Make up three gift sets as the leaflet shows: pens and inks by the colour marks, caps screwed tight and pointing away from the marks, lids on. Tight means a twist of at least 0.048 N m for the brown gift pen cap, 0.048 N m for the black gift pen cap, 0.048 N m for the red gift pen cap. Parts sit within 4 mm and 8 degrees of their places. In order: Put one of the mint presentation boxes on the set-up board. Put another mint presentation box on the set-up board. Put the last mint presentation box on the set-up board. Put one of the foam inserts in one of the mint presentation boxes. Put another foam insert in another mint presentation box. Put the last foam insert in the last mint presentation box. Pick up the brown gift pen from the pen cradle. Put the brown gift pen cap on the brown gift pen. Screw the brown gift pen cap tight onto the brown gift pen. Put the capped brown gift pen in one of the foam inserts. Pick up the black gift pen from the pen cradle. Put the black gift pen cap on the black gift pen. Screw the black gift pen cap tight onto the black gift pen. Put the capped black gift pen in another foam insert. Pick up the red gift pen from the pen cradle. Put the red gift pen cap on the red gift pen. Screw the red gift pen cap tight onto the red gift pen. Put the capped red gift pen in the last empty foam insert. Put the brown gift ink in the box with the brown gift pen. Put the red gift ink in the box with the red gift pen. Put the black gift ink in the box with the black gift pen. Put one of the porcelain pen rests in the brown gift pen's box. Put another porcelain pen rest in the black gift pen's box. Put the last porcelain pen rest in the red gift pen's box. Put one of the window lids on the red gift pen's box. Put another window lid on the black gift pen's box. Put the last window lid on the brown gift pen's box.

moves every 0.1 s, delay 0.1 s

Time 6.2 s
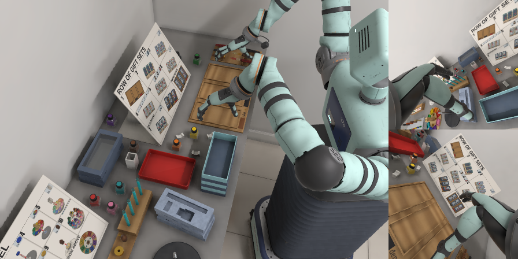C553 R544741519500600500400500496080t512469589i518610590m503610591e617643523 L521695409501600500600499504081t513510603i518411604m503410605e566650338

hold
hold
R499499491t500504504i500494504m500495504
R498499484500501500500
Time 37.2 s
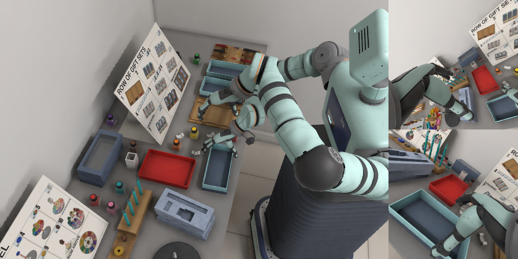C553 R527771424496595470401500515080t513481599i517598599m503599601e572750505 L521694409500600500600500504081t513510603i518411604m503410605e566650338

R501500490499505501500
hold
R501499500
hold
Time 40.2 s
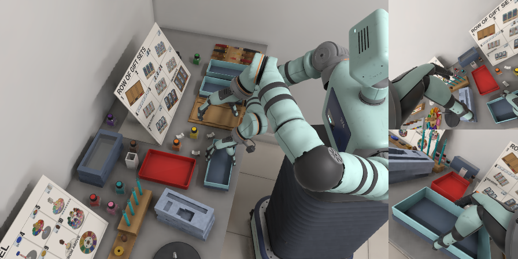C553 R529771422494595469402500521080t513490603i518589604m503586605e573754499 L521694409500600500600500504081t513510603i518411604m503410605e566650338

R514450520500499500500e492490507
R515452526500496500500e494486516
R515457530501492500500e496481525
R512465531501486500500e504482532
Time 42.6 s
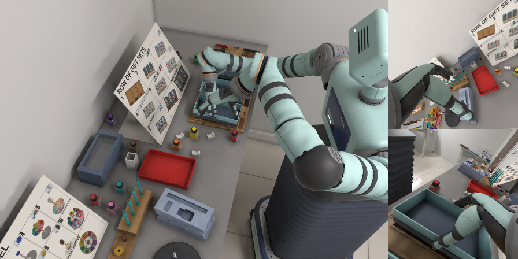C553 R527775486531595491474499404080t513491603i518588604m504586605e587752519 L521694410500600500600500504081t513510603i518411604m503410605e566650338

hold
hold
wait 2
R500498499t500510502i500495501m500495501
R500498499499500501500
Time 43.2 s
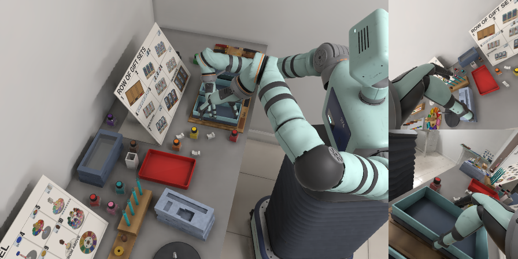C553 R527776487531595491474500404080t513491603i517588604m504586605e587753519 L522694410500600500600500504081t513510603i518411604m503410605e566650338

R499499500498500501500
R499500500498500501500
R499500499498499502500
R500501499498499501500
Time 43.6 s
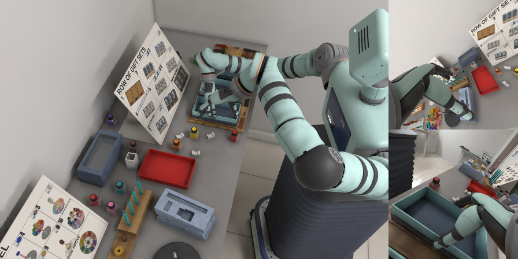C553 R526776487530595489474497404080t513491603i518588604m504586606e587753518 L522694410500600500600500504081t513510603i518411604m503410605e566650338

R500502499
R501501499t500507502i500497501m500497500
R501500499t500502501i500499501m500499500
Rt500499500i500501500m500501500
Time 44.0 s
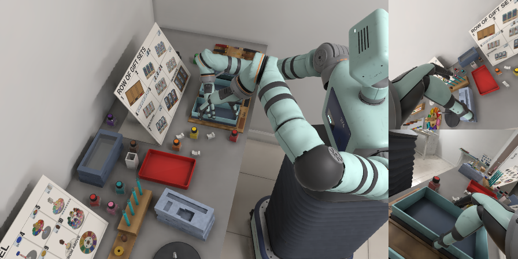C553 R526777486529595487475495403080t513489603i518588605m504586606e587754517 L521694410500600500600500504081t513510603i518411604m503410605e566650338

Ri500502499m500502500
Rt501500500i500502499m500502500
R501498499t500499500i500502499m500502499
Rt500496499i500506497m500506498
Rt499491495i500512493m500510495
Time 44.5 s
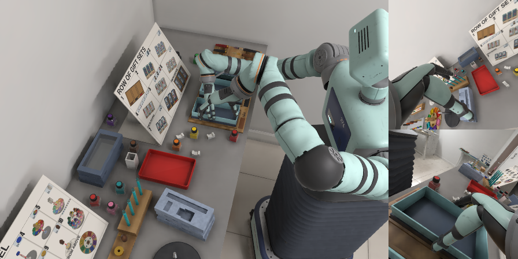C553 R525777486529595488475495403080t513486602i518590604m504589605e587754517 L521694410500600500600500504081t513510603i518411604m503410605e566650338

Rt499492495i500511493m500507496
Rt499496497i500508495m500504497
Rt500501500i500501498
Ri500500499
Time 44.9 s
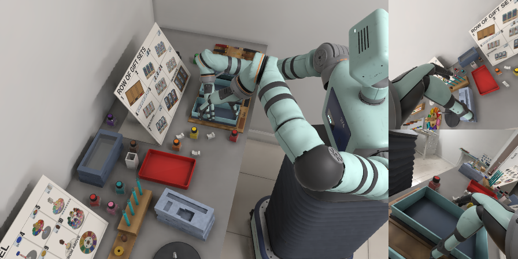C553 R526778487529595488475495403080t512479598i518598600m503597601e587754517 L522694410500600500600500504081t513510603i518411604m503410605e566650338

Rt500502501i500500499
Rt500501500i500502498
Ri500503498
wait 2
R501497499 L501492499
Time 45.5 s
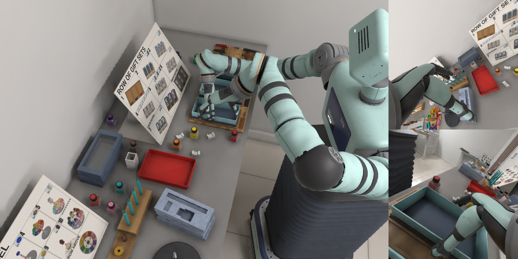C553 R526777487529595488475495403080t513482599i517594602m503597601e587754517 L522694410500600500600500504081t513510603i518411604m503410605e566650338

R501494499 L501483499
R501489500e498498500 L502473499
R502484500 L502468498
R502480499 L502472498
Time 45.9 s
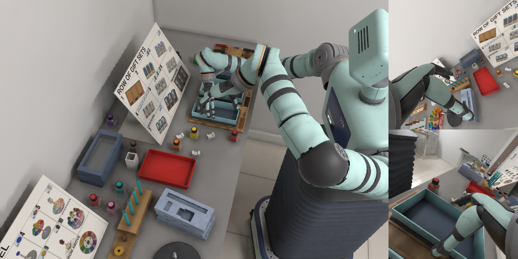C553 R525775487529595488474495403080t513482599i517594602m503597601e586753518 L522686410500600500600500504081t513510603i518411604m503410605e568648339

R501479499 L501480499
R501483499 L501490499
R501487499
hold
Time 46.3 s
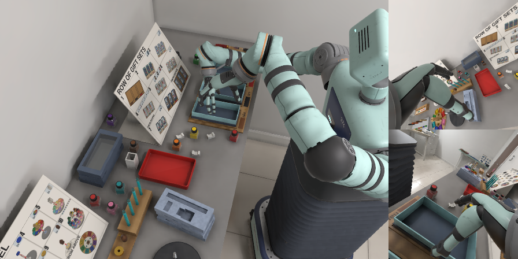C553 R526767487529595488475495403080t513482599i517595602m503598601e585749522 L522679410500600500600500504081t513510603i518411604m503410605e570645340

Ri500503498
R501498499i500503498
Ri500503498
Ri500505497
Rt500501501i500504498m500494501
Rt500503502i498500500m500472500
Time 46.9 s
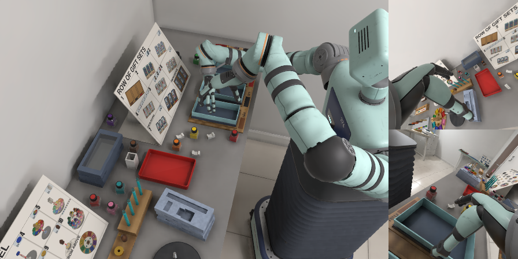C553 R526766487529595488475495403080t513482599i517595602m503597601e585748522 L522679410500600500600500504081t513510603i518411604m503410605e570645340

Rt500506504i496495502m500450485
Rt500507504i496493503m501449467
Rm502467464
hold
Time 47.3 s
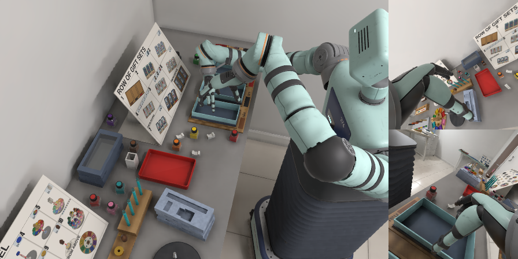C553 R526766487529595488475495403064t512488603i513590604m505540573e585748522 L522679410500600500600500504081t513510603i518411604m503410605e570645340

hold
Rm500499496
hold
R500498497500500501500t500508501i500492501
R499496490500501502500t500514501i500486501
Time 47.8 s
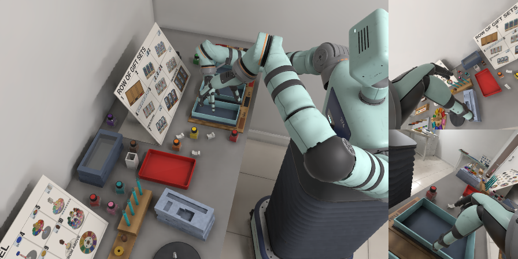C553 R526766487529595488475495403061t512489603i513589604m505537563e585748522 L522679410500600500600500504081t513510603i518411604m503410605e570645340

R497494480501502503500t500515501i500485501
R495492466502502505500t500513500i500487500e490509481
R492490455502502506500t500513500i500487500e487512473
R491490448502503507500t500514500i500488500e485511468
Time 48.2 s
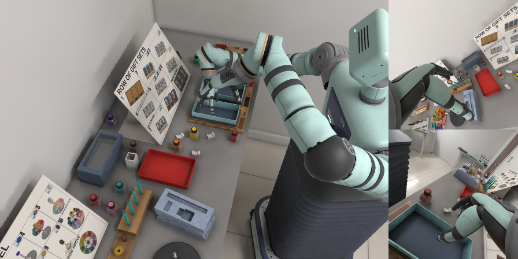C553 R524765478524596488473495404037t513505604i513572605m505537562e583751517 L522679410500600500600500504081t513510603i518411604m503410605e570645340

R491492445503503508500t500512500i500488500e485510465
R490492444503503508500t500509500i500490500e485509463
R490493445503503508500t500508500i500495500e485507461
R490495444503503509500t500503500i500496500e487506458
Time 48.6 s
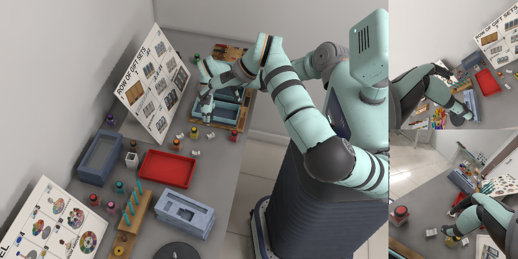C553 R518762455514599492469497405016t513519605i513558605m505536562e576755503 L522679410500600500600500504081t513510603i518411604m503410605e570645340

R491496444503503509500t500504500e489504457
R491497444503503508500t500502499i500496499e490501457
R491497444503503508500t500500499i499499500e490497461
R491498444503503508500t500501500i500498500e486490473
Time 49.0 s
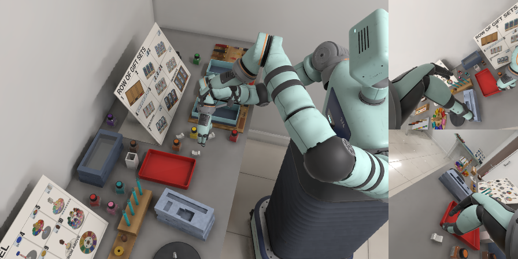C553 R513760430502600497465498406009t513524604i513554605m505536562e570756485 L522679409500600500600500504081t513510603i518411604m503410605e570644340

R490499444503503509500t501506499i501494499m500500499e481482483
R490500445503503509500t501511498i502490497m500500497e478477485
R491501446503503508500t500500501i500502500m501500500e477473482
R491503446503503508500i499506501m500500501e478469477
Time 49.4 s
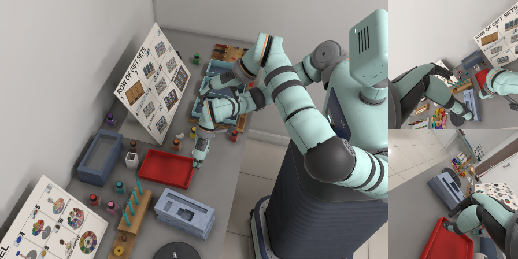C553 R507761403489599504461499408000t513530603i514547604m505536561e560746473 L522679409500600500600500504081t513510603i518411604m503410605e570645340

R490504446503503508500e480466472 L501498500
R490505449503503508500t500497500e485467467
R491506456502502507500e494476463
R494504469501501505500
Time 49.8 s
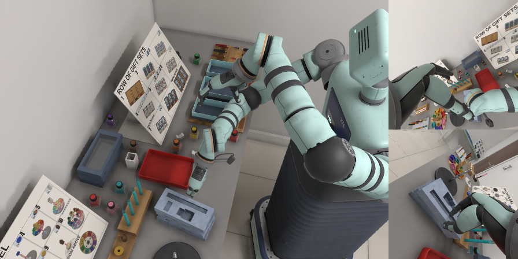C553 R502763382480597510457500410007t513525605i513554605m505536562e554734462 L521679409500600500600500504081t513510603i518411604m503410605e570645340

R497502482501501503500
R499500493500501502500
R500499500
hold
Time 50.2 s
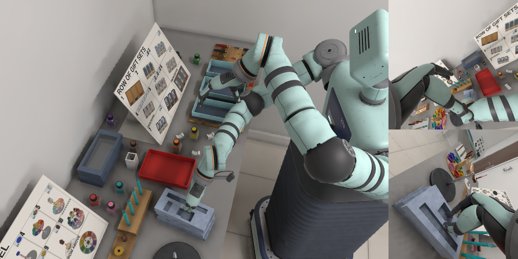C553 R500764372475596512456500410008t513525604i513554605m505537562e554730453 L521679409500600500600500504081t513510603i518411604m503410605e570644340

hold
hold
hold
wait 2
R501502502
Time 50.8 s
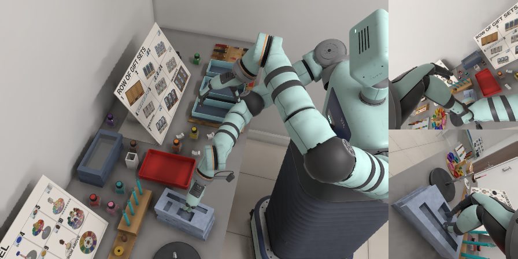C553 R500764372475596512456499410008t513525604i513554605m505537562e554730453 L521679409500600500600500504081t513510603i518411604m503410605e570644340

R502506503
R502509502
R502511502
R502508501
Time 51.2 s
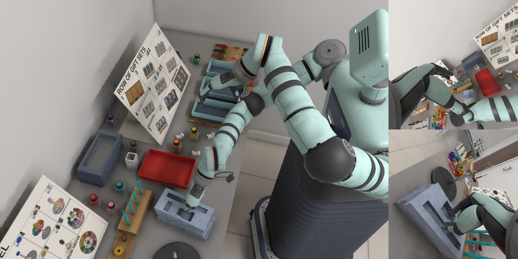C553 R500767373475596512456499410008t513525604i513554605m505537562e555732453 L521679409500600500600500504081t513510603i518411604m503410605e570644340

R501504501
hold
hold
Rt500502500i500498500
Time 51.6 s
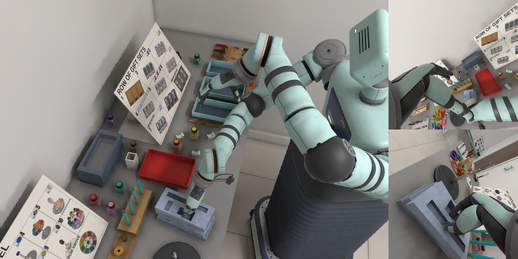C553 R500770373475596512456499410007t513525604i513554605m505537562e555733453 L522679409500600500600500504081t513510603i518411604m503410605e570644340

R501499500t500504500i500496500
hold
Rt500504500i500496500
Rt500504500i500496500
Rt501505500i500501500
Rt501504499i501496499
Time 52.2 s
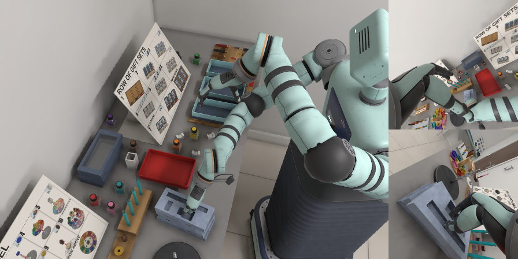C553 R500770373475596512456500410003t512528605i513550606m505536562e555733453 L522679409500600500600500504081t513510603i518411604m503410605e570644340

Rt502512496i502488496m500500498
Rt503519492i504480492m500500497
Rt503521491i504480490
Rt503521491i504479490m500500497
Ri504480491
Rt503519492i504482492m500500497
Rt502513496i502488496
Rt502510497i502490497m500500497
Rt502509497i502491497
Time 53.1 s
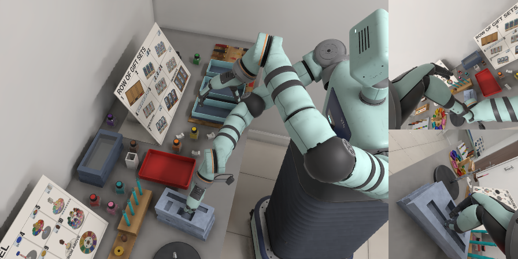C553 R500770373475596512456499410001t512529604i513549605m505537557e555733453 L521679409500600500600500504081t513510603i518411604m503410605e570644340

R502496502m500500498
R503493505501499500500t502512496i502488495m500500498
R505490516t501510497i501490497
R508488529500499499500i501491497m500501498
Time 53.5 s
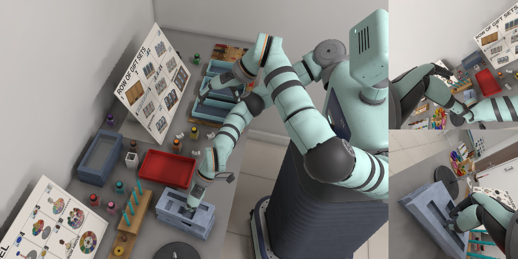C553 R501768376475596512457500410001t513529604i514548605m505537554e555734457 L521679409500600500600500504081t513510603i518411604m503410605e570644340

R512489542t501511496i501490496
R514491552500499500500t502514496i502487495
R515493556500498500500t502516495i502485494
R516495556501498499500t502518493i502484493
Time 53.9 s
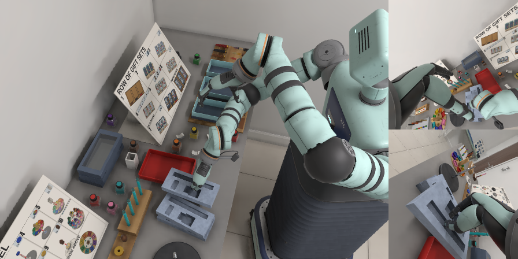C553 R506764394474596511458499409001t512529604i514548605m505538552e555739472 L521679409500600500600500504081t513510603i518411604m503410605e570644340

R516496556501498499500t502520492i503482492
R515496556t503521491i504480491
R515496557501499499500
R515497557501498499500
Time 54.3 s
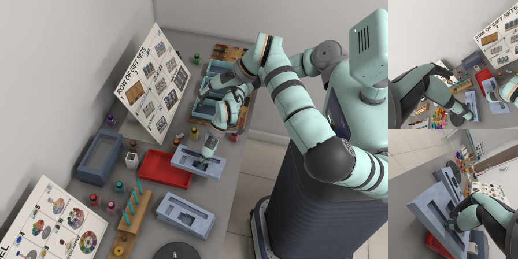C553 R513763418474596511460499408001t512530604i513548605m505538552e561742495 L521679409500600500600500504081t513510603i518411604m503410605e570644340

R515497557501498499500
R515497556500498499500
R516498556500498499500
R516499556
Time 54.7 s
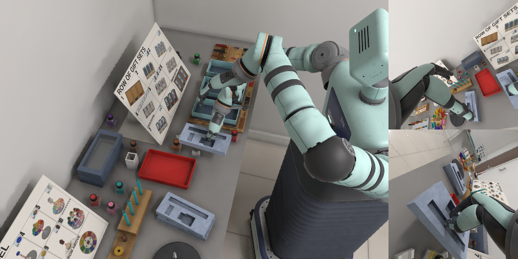C553 R520762446474596509464499407001t512530604i513549605m505538552e576738523 L521679410500600500600500504081t513510603i518411604m503410605e570645340

R515498556501499499500e539485540
R515498555501498499500e541484535
R515499555501498500500
R515500555501498500500
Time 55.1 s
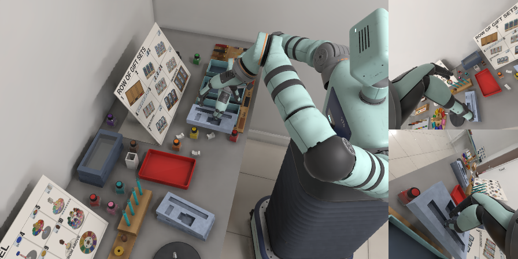C553 R526762467474596509466500406001t512530604i513549605m505538552e590733536 L521679410500600500600500504081t513510603i518411604m503410605e570644340

R515500556e543477524
R515500556500499500500e542479518
R515500555500498500500e540483513
R515500555e536488508
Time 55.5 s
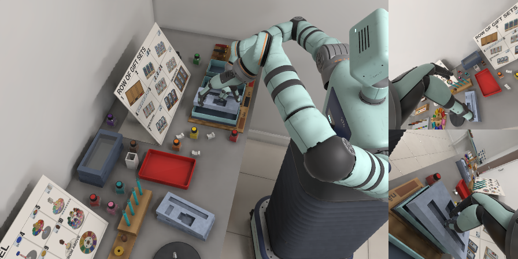C553 R533763492473596508468499405001t512530604i513549605m505538552e610723547 L521679410500600500600500504081t513510603i518411604m503410605e570645340

R516501556501499499500e533492505
R515501556501498499500e528497502
R515502555
R515502553501499500500
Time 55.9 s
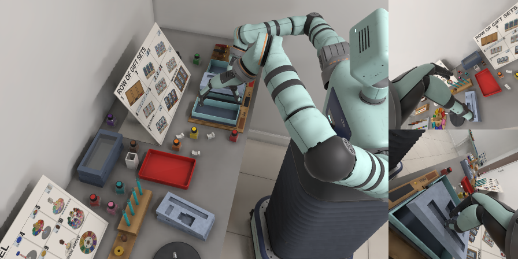C553 R539764516474596507471499404000t512530604i513549605m505538552e625720549 L521679410500600500600500504081t513510603i518411604m503410605e570645340

R514503549501499500500
R512503545501499500500
R511503540501499500500
R510503534
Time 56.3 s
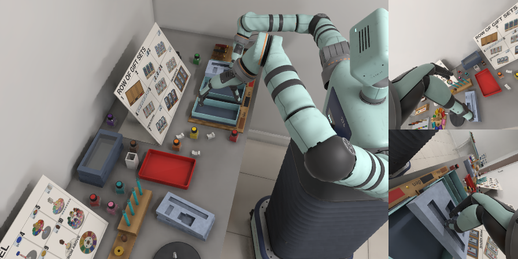C553 R545766539473596507473499404000t512530604i513549605m505538552e632721548 L521679410500600500600500504081t513510603i518411604m503410605e570645340

R508502525
R505501516501500500500
R503499507t502517493i503482492
Rt502511497i502488496
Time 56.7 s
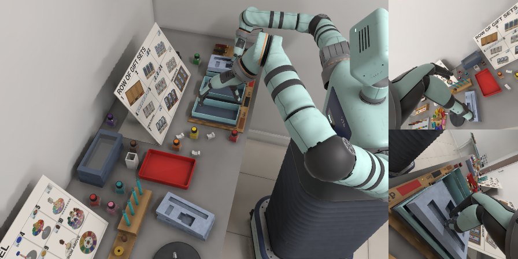C553 R548767547473596507474499403001t512530604i513549605m505538552e633721548 L521679410500600500600500504081t513510603i518411604m503410605e570645340

R501498500t502508497i500490496
hold
Rt504509497
R501496499t503511497i501491497
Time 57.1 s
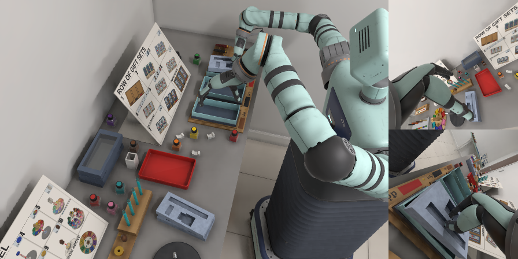C553 R548767547473596507474500404002t512528604i513548605m505538552e632721548 L521679410500600500600500504081t513510603i518411604m503410605e570645340

R501494499500501500500
R501495499499504501500
R501497499498507502500
R501498500497509503500
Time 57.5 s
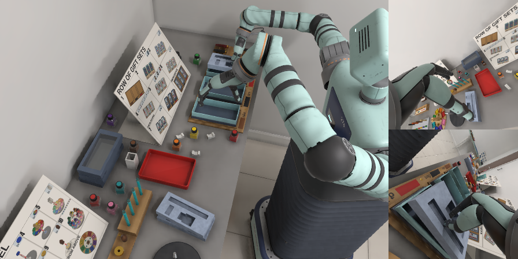C553 R547766547473596507470499405001t513529604i513549605m505538552e633720548 L521679410500600500600500504081t513510603i518411604m503410605e570645340

R501498500496511503500
R501499499496511503500
R500499499497510503500
R500499499497508503500
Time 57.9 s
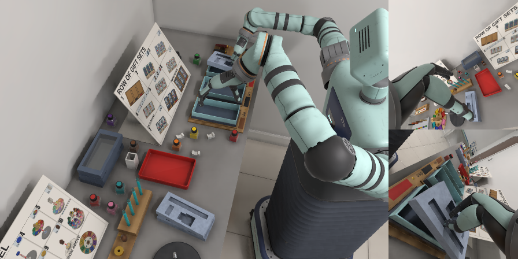C553 R547766547469595507454491412001t513529604i513549605m505538552e639724547 L521679410500600500600500504081t513510603i518411604m503410605e570645340

R501499499498506502500
Rt501510497
hold
hold
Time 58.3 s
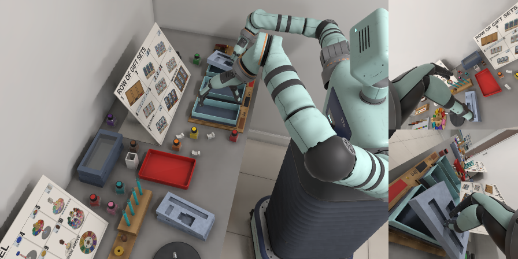C553 R547766547468595507449489415001t513529604i513549605m505538552e640725546 L521679410500600500600500504081t513510603i518411604m503410605e570645340

hold
hold
R501498498
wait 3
R501499499501499500500
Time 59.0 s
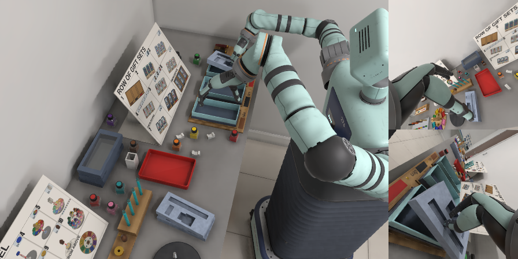C553 R547766547468595507449489415001t513529604i513549605m505538552e640725546 L521679410500600500600500504081t513510603i518411604m503410605e570645340

R501499499502497500500
R501498499503496500500t500510497
R501498499504495500500
R501498498504495499500
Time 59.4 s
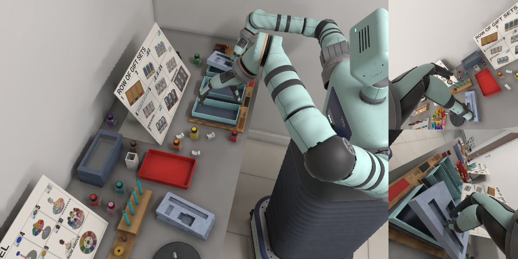C553 R547767547468594509454493411001t512529604i513549605m505538552e639725546 L521679410500600500600500504081t513510603i518411604m503410605e570645340

R501499498504495499500
R501499499504495500500
R501499499504495500500
R501498499504495499500
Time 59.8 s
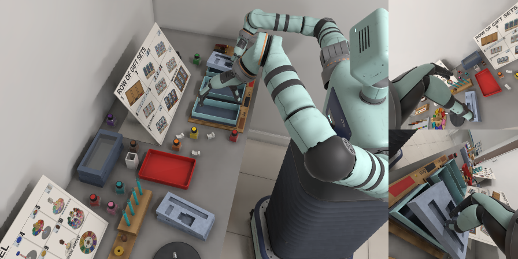C553 R547767547468594512460498408001t512529604i513549605m505538552e638724547 L521679410500600500600500504081t513510603i518411604m503410605e570645340

R501498499504495499500
R501498498504495499500
R501498498503495499500
R501499499503495500500
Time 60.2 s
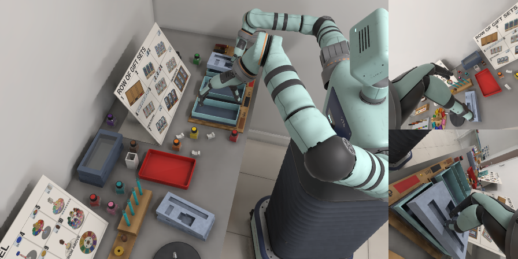C553 R547767547469594515468505405001t512529604i513549605m505538552e636722548 L521679410500600500600500504081t513510603i518411604m503410605e570645340

R501499499504495500500
R501499499504495499500
R501499499504495499500
R501500499
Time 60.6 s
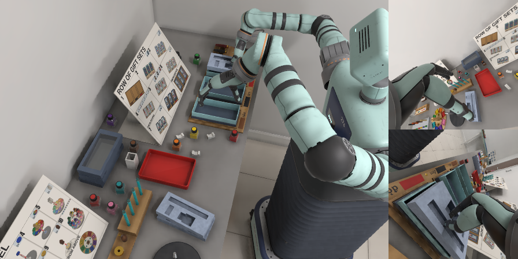C553 R547767547468593518476510403001t512529604i513549605m505538552e635721548 L521679410500600500600500504081t513510603i518411604m503410605e570645340

R501501498501499500500
R501501499
R501501499
R502501499
